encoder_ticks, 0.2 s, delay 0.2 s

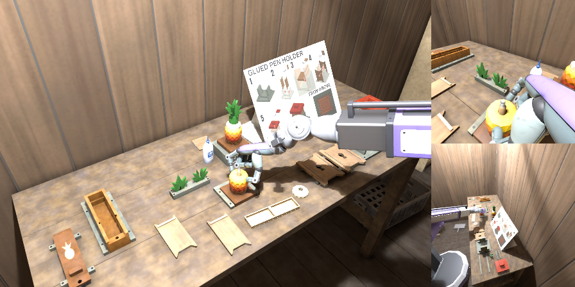R joints -44 73 89 36 -33 0, 465 545 70, -31 46 -83, 84 54 -1, 24, tips 16 17 108, 16 80 106, 7 33 70, -8 29 65, -17 31 56. Torso joints 697. Base. Camera -199 818 756, 75 -23 -62, -29 -96 -1
1544,2878,89,2454,1674,2051,24,16,17,108,16,80,106,7,33,70,-8,29,65,-17,31,56,697,0,0,2048

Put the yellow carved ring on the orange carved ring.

1543,2877,89,2454,1674,2050,31,14,10,113,16,85,116,7,33,71,-8,29,66,-17,31,56,697,0,0,2048
